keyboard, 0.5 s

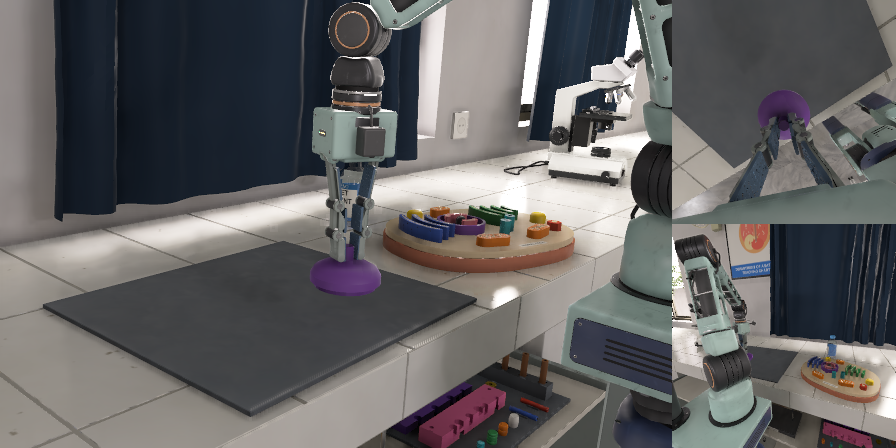R 30 268 918, 0 100 0, 87 0 49, 17. Base. Camera 400, 1 25 97, 100 -5 0

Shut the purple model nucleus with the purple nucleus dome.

> d59 r23 w116 q1 x10
